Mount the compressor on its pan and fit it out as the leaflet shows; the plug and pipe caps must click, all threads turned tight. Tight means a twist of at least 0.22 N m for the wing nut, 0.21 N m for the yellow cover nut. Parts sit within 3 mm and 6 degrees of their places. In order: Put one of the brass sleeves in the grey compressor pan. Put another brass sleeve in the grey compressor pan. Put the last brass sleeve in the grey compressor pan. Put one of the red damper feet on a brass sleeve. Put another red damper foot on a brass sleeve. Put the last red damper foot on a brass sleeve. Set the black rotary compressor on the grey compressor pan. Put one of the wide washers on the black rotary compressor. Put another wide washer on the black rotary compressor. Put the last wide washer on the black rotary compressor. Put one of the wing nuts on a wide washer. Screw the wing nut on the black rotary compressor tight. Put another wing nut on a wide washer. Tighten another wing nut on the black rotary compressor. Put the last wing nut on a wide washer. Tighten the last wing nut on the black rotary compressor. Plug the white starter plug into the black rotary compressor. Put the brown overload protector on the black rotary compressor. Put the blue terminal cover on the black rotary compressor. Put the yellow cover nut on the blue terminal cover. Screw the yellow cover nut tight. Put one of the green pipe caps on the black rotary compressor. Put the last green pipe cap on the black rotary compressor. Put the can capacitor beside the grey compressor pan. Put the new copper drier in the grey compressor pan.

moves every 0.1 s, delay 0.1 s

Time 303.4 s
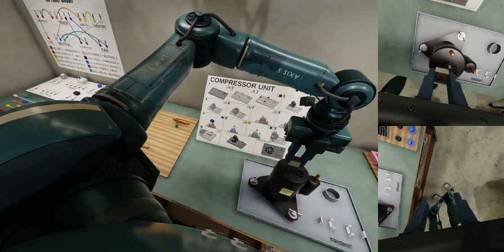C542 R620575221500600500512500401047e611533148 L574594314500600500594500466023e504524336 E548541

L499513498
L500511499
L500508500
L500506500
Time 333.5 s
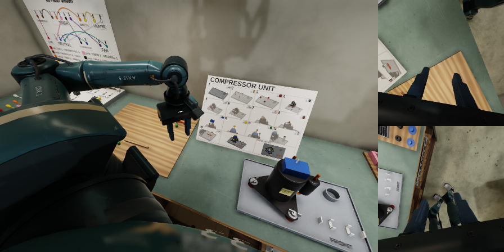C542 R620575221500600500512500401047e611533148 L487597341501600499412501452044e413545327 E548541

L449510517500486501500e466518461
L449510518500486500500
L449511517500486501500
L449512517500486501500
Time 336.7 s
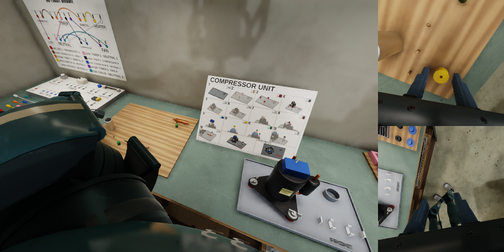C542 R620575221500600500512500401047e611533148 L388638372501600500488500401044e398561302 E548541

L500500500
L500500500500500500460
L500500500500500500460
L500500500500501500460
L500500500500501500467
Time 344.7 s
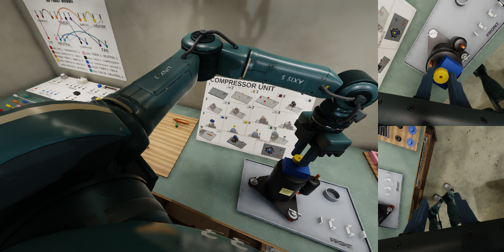C542 R620575221500600500512500401047e611533148 L578594316500600500484500401026e507532336 E548541

L500502500500556500500
L500501500500556500500
L500501500500556500500
L500501501499556500500
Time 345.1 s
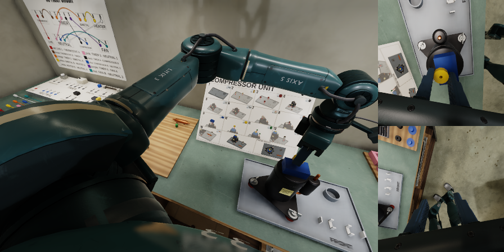C542 R620575221500600500512500401047e611533148 L578594316500600500417500444026e507534337 E548541

L500501501499556500500
L500501500500556500500
L500501500500555500500e500500500
L500501500500555500500
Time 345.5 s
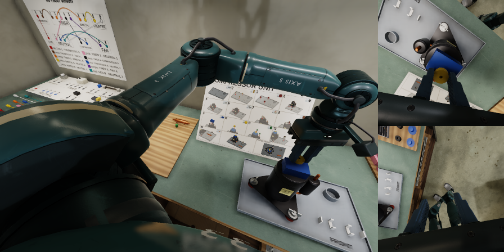C542 R620575221500600500512500401047e611533148 L578594316500600499402500520026e507535337 E548541

L500501501500555500500
L500501501500556500500
L501501500500556500500
L501501500500555500500
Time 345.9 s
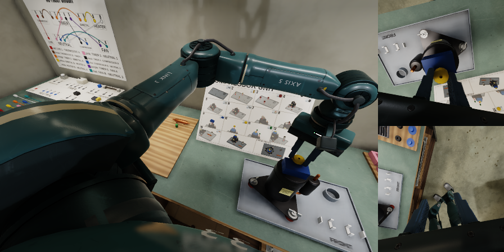C542 R620575221500600500512500401047e611533148 L578595316500600500447500585026e507537337 E548541

L501501500500552500500
L501501500500533500500
L501501500500513500500
hold
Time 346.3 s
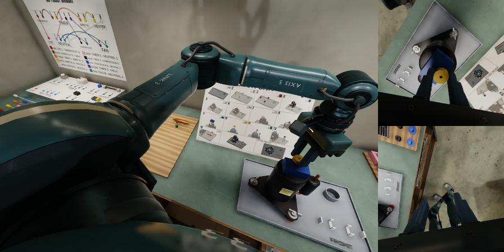C542 R620575221500600500512500401047e611533148 L578595316500600500494500600026e507537337 E548541

hold
L501501500500499500510
L501501500500499500508
hold
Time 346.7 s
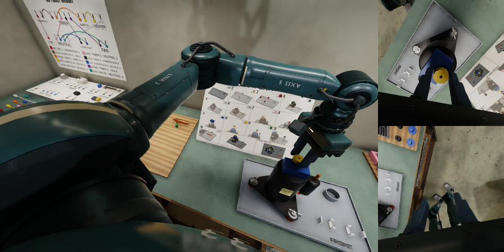C542 R620575221500600500512500401047e611533148 L578595316499600500494500600034e507538337 E548541

hold
L499500500500497499500
L500500500500478500500
L500500500500457500500e499496500
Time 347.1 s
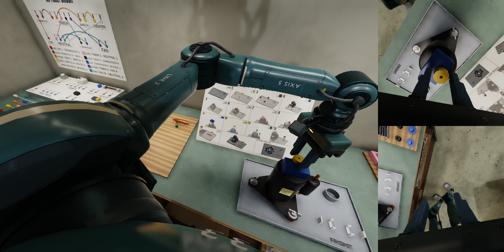C542 R620575221500600500512500401047e611533148 L578595316500600500489500599034e507538337 E548541

L500500500500447500500
L500499500500445500500
L500500500500444500500
L500500500500444500500
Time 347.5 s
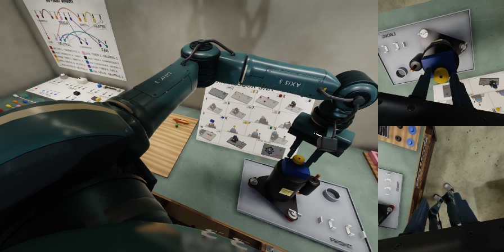C542 R620575221500600500512500401047e611533148 L578595316500600500423500564034e507536337 E548541

L500500500500444500500e501495499
L500500500500444500500
L500500500500445500500
L500500500500445500500
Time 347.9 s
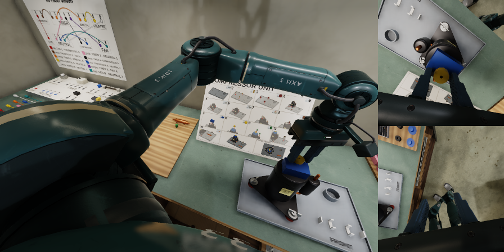C542 R620575221500600500512500401047e611533148 L578595316500600500402500479034e507535337 E548541

L500500500500445500500
L500500500500444500500
L500500500500444500500e500494499
L500500500500445500500
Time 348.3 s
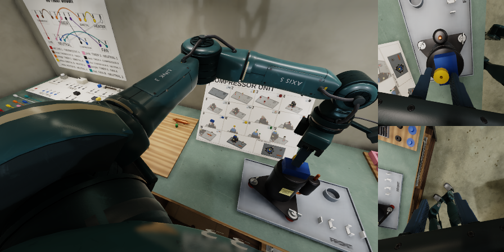C542 R620575221500600500512500401047e611533148 L578595316500600499448499415034e507533337 E548541

L500500500500445500500
L500500500500445500500
L500500500500444500500
L500500500500444500500
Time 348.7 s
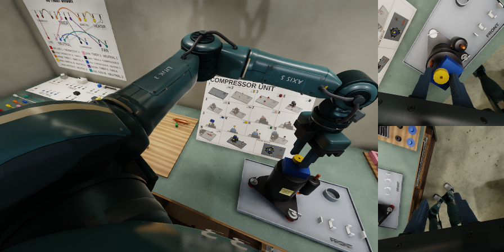C542 R620575221500600500512500401047e611533148 L578595316500600499525499403034e507532336 E548541

L500500500500445500500e502493498
L500500500500445501500
L500500500500444501500
L499501500501444500500
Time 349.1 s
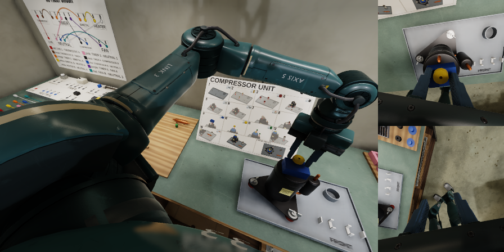C542 R620575221500600500512500401047e611533148 L578595316500600499582500442034e507530336 E548541

L499500500501445500500
L500500500500445500500
L500500500500444500500
L500500500500448500500e502492497
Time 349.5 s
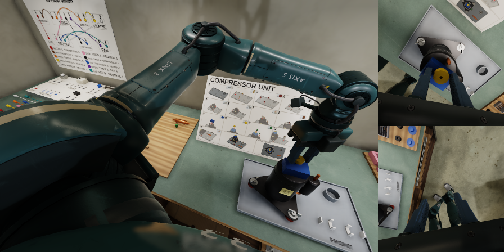C542 R620575221500600500512500401047e611533148 L578595316500600500596500529034e507527335 E548541

L500500500500467500500
hold
L500500500500498500500
L500500500500500500465
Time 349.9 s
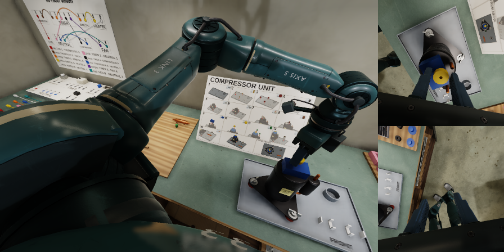C542 R620575221500600500512500401047e611533148 L578595316500600500583500556034e508526335 E548541

hold
hold
hold
L500500500500504500500
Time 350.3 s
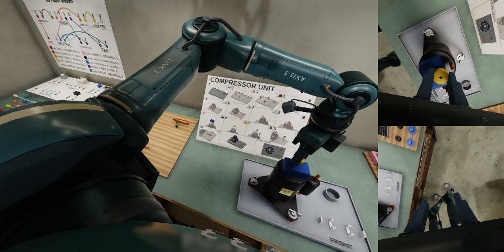C542 R620575221500600500512500401047e611533148 L578595316500600500583500556025e508526335 E548541

L500500500500523500500
L500500500500543500500
L500500500500553500500
L500500500500555500500
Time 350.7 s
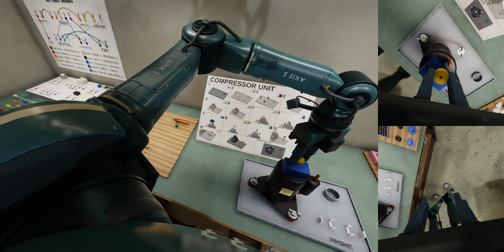C542 R620575221500600500512500401047e611533148 L578595316500600500600500508025e507527335 E548541

L500500500500556500500
L500500500500556500500
L500500500500556500500
L500500500500556500500
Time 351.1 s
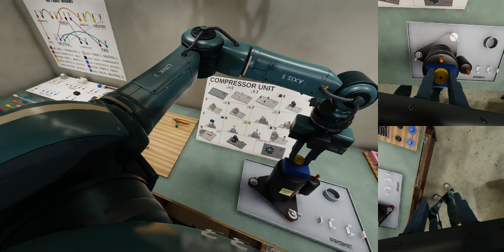C542 R620575221500600500512500401047e611533148 L578595316500600500574500433025e507530336 E548541

L500499500500556500500
L500499500500556500500e501502500
L500499500500556500500
L500499500500556500500
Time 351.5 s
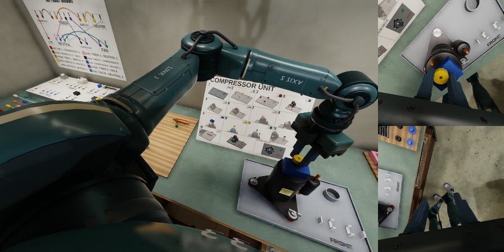C542 R620575221500600500512500401047e611533148 L578595316500600500513500401025e507532336 E548541

L500499500500556500500
L500499500500556500500
L500499500500556500500
L500499501500556500500
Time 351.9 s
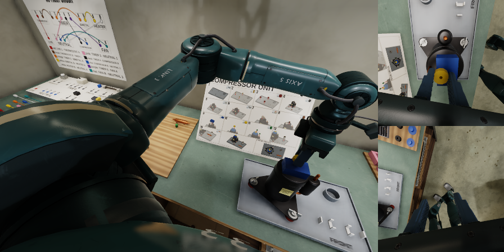C542 R620575221500600500512500401047e611533148 L578595316500600500429500429025e507534337 E548541

L500499501500556500500
L500499501500556500500e500500500
L500499501500556500500
L500499500500556500500
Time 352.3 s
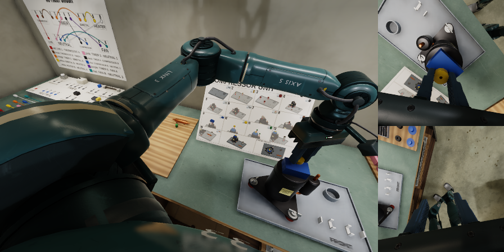C542 R620575221500600500512500401047e611533148 L578595316500600500400500503025e507535337 E548541

L500499501500555500500
L500499501500556500500
L500499501500556500500
L501499500500556500500
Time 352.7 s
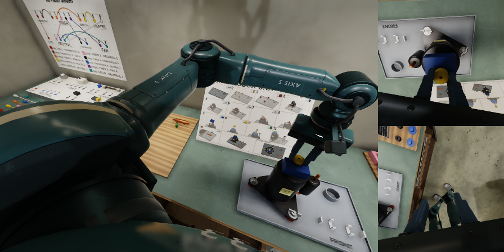C542 R620575221500600500512500401047e611533148 L578595316500600500426500567025e507536337 E548541

L501499500500556500500
L501499500500552500500
L501499500500533500500
L501499500500513500500
